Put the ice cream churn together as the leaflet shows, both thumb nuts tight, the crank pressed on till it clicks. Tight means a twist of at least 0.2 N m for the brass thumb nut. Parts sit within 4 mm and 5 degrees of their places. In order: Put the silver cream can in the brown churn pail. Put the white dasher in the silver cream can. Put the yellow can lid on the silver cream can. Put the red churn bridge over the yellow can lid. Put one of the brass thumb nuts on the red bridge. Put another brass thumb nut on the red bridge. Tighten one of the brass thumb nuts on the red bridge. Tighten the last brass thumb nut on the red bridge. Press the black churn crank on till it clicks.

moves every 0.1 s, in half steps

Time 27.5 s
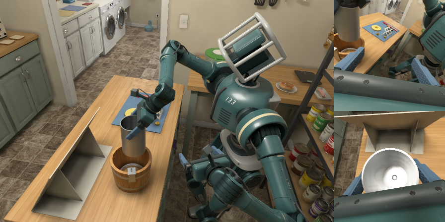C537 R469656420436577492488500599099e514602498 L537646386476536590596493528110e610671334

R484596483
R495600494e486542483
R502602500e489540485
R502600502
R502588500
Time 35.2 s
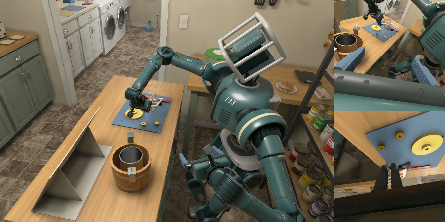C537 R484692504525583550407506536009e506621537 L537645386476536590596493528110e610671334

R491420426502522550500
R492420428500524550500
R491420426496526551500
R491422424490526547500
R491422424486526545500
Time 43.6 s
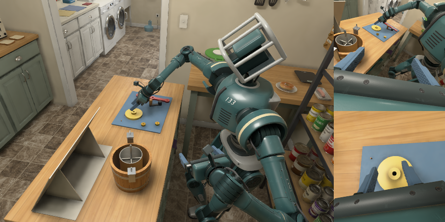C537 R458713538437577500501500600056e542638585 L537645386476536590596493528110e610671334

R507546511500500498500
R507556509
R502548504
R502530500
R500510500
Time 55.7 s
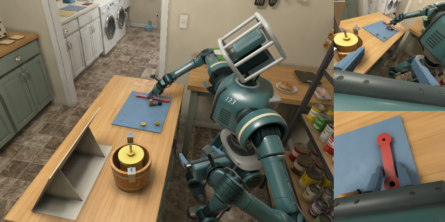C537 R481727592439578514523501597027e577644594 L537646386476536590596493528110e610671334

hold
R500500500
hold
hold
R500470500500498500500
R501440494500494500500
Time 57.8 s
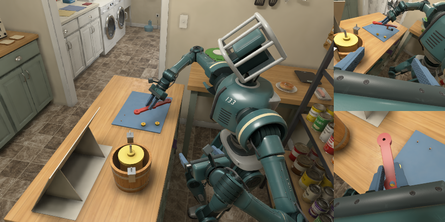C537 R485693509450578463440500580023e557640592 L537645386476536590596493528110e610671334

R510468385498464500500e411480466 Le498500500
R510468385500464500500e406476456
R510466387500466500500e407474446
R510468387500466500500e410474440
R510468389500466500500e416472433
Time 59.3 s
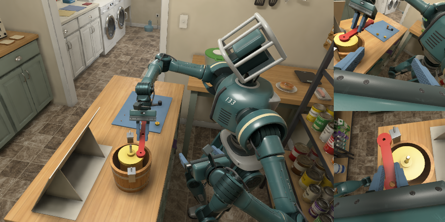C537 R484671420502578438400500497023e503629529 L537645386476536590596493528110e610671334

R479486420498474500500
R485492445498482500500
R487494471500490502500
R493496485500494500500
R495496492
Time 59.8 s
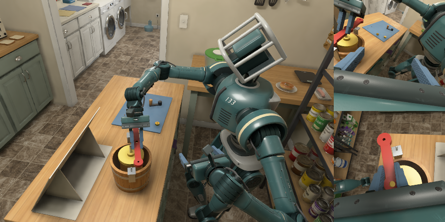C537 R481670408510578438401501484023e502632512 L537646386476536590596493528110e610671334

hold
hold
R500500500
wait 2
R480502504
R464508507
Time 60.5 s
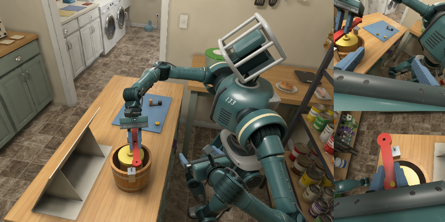C537 R479670408510578438401500484023e502633511 L537645386476536590596493528110e610671334

R464514507
R474520506
R488522503
R496526500
R500528500
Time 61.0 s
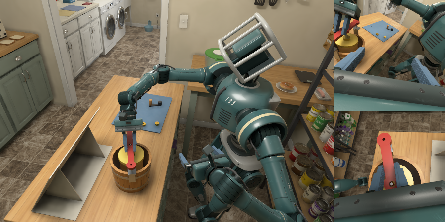C537 R474676409510578438401500484023e502636510 L537645386476536590596493528110e610671334

R500530500
R500530502
R498528500
R498518500
R498508500
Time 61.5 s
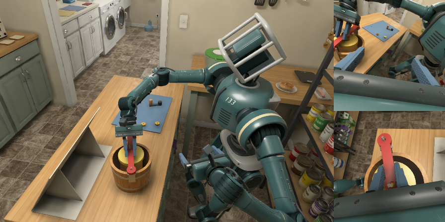C537 R474682409510578438401500484023e502640510 L537645386476536590596493528110e610671334

hold
hold
hold
R500504500502500502523
hold
R500502500502500500500
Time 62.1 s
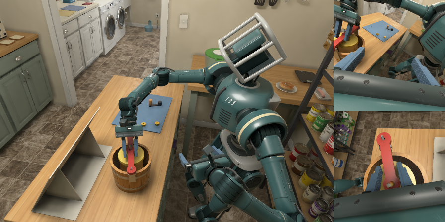C537 R473683409510578438401500484034e502641511 L537646386476536590596493528110e610671334

hold
hold
R500500500
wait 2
R500470502500502500500
R501442508502506500500
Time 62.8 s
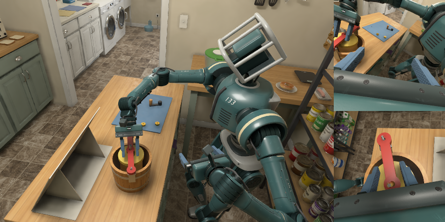C537 R474681410510578439401500485046e502639511 L537646386476536590596493528110e610671334

R501432532504518500500
R502448562508528497500
R500476588508534497500e508452592
R501502600508538499500e513464597
R503518604508538497500e519476597
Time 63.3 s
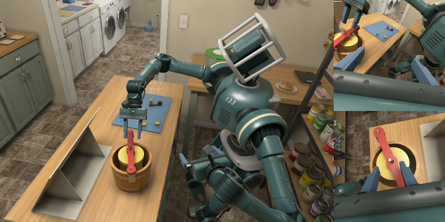C537 R474671426495581442400501510046e503628528 L537645386476536590596493528110e610671334

R503520604508538497500
R501524604508538497500
R501526604508540499500
R501530602506540499500
R503534598506538499500
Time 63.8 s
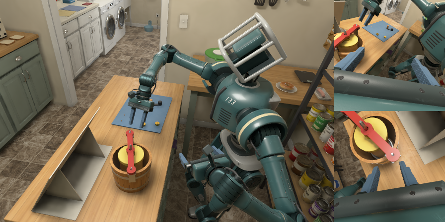C537 R474677454477584451410501544046e511625551 L537645386476536590596493528110e610671334

R503540596504538500500
R501544596502540500500e540508561
R500548594502540502500
R500552590500540504500
R502560586498540504500
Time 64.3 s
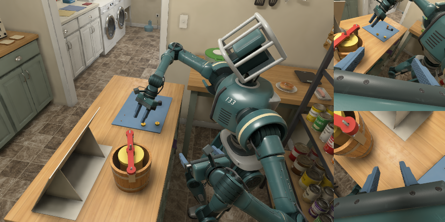C537 R475687476463585462428499570046e522628568 L537645386476536590596493528110e610671334

R502562584498540504500
R501566584498540504500
R499568582497540506500
R499568582497540506500
R501566578497538506500e535526527
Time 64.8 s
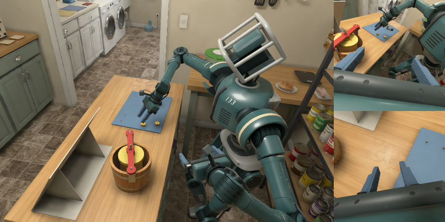C537 R476706500447582478461499592046e532639579 L537645386476536590596493528110e610671334

R502556566496532504500
R500540550498522504500
R501524530500514502500
R499512512
R498502502500502500500
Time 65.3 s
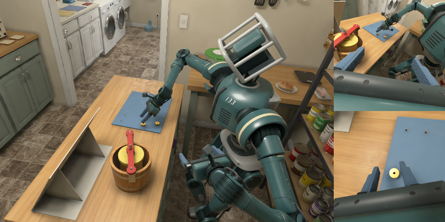C537 R476715512441580487478500597046e537642582 L537645386476536590596493528110e610671334

R500500500
hold
hold
R505522508
R507544511
R505554510
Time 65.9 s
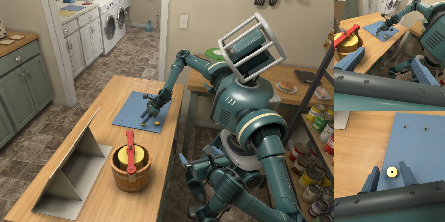C537 R477720513441580487478500598046e537644582 L537646386476536590596493528110e610671334

R500548504
R500530500
hold
hold
R502500500500500500460
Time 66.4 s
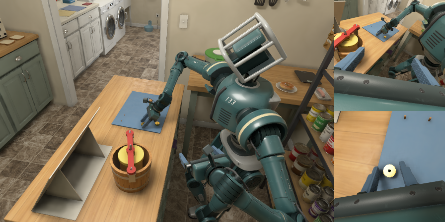C537 R477727513441580487478500598046e536646581 L537645386476536590596493528110e610671334

R500500500500500500460
R500500500500500500460
R500500500500500500465
hold
R500500500
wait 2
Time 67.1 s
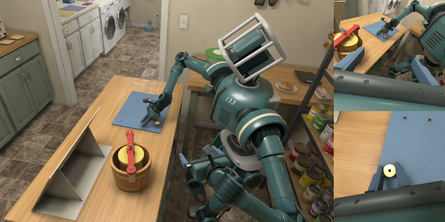C537 R477727513441580487478500598026e536646581 L537645386476536590596493528110e610671334

R500470500
R502438496500498500500e513476509
R505422469500494500500e498470500
R511424441500488500500e479476486
R514434414500484500500e455480468
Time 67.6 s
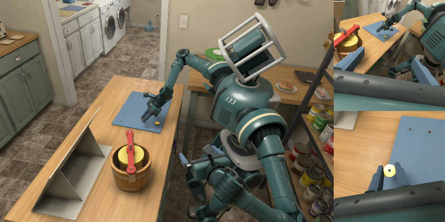C537 R478714509442580485475500597026e536641581 L537645386476536590596493528110e610671334

R515446400500484500500
R517450394500482500500
R518452392500482500500
R519452394500482500500e435472427
R517452394500482500500e441470423
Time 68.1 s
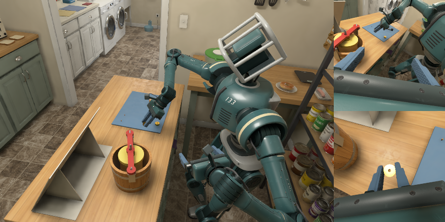C537 R482700483445580477461500592026e519636566 L537645386476536590596493528110e610671334

R517452396498482500500e449470420
R519454396498484500500e454472418
R515450394498484500500
R514456392500482500500
R508456391500482500500
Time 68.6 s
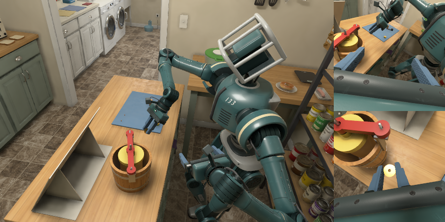C537 R486687452449580467446500584026e507629544 L537646386476536590596493528110e610671334

R504458391500482500500e478472408
R500462390500482500500
R496466388498482500500
R490472388498482500500
R484472389498482500500
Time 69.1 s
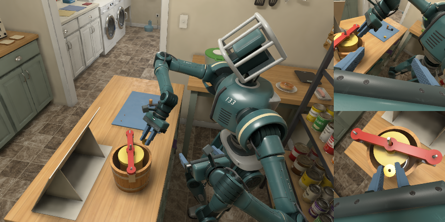C537 R486677423455580460433500574026e503624520 L537646386476536590596493528110e610671334

R480476389500482500500
R476480394500482500500
R478488414498486500500e510504431
R483492443498490502500
R489496469498494502500
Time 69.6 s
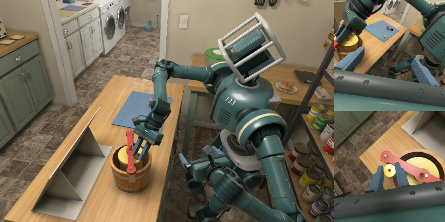C537 R481673399461580454424500565026e505625500 L537646386476536590596493528110e610671334

R494498482
R495500492
R498498496
hold
hold
hold
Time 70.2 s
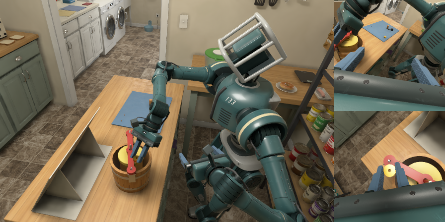C537 R480672397461580453423500564026e505626497 L537645386476536590596493528110e610671334

R486504483
R473508466
R475516466
R486518479
R493520495500500500500
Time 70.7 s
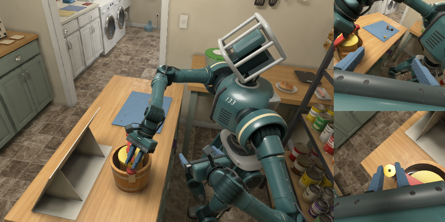C537 R476675391462580454423500564026e507629491 L537646386476536590596493528110e610671334

R498520500
R500516500
hold
R500508500
hold
hold
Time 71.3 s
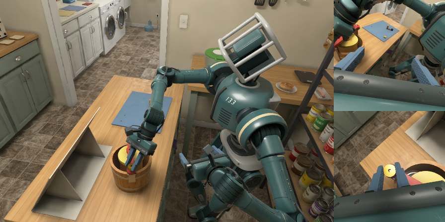C537 R475677391461579453423500564026e507630491 L537645386476536590596493528110e610671334

R500508500500500500522
hold
hold
hold
hold
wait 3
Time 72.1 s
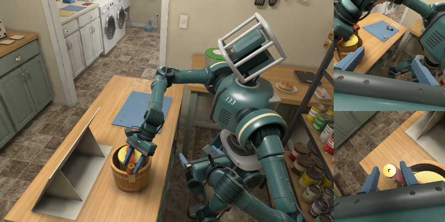C537 R475678391461579453423500564048e507630491 L537645386476536590596493528110e610671334

R500470500502500500500
R501444508504498500500
R507436536508492499500
R514454569512488497500
R515484595516488497500
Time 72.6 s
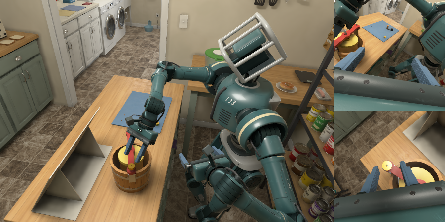C537 R477667398464582456420497560048e506624497 L537645386476536590596493528110e610671334

R518514607518486496500
R520532609518484496500
R520538611518484496500
R520540611518484496500e498504589
R520542611518484494500e504504588
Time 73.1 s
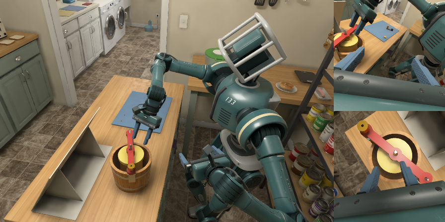C537 R482674425472589464413491548048e503624520 L537645386476536590596493528110e610671334

R520546609518484494500
R522552608517484492500
R521552605515484493500
R519554605515484493500
R519554605515484493500
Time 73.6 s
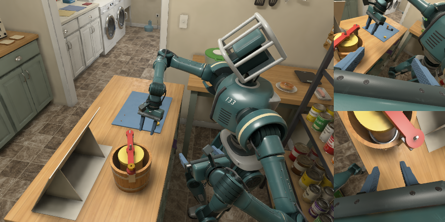C537 R487686453481595474406491534048e507629542 L537645386476536590596493528110e610671334

R519552603515484493500
R519552603515484493500e532516571
R519550601513484493500e536514567
R519550603513484493500e540516565
R519552605515484493500e542518561
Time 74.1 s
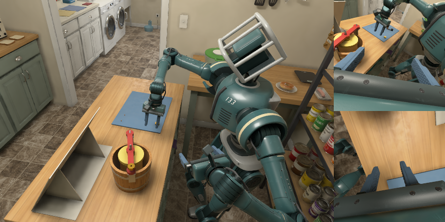C537 R492700480490598484402493519048e516633561 L537645386476536590596493528110e610671334

R519552605515484493500e546516560
R517550601515484493500
R517550603516482495500
R519548599514484495500
R515538581512488495500
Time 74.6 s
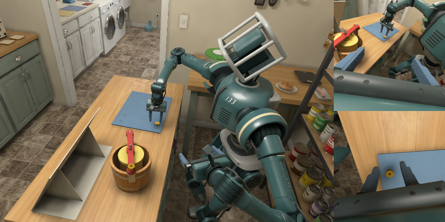C537 R497713507498600496400498503048e528638576 L537646386476536590596493528110e610671335

R511528557510492495500
R505516532506494497500
R501508514
hold
hold
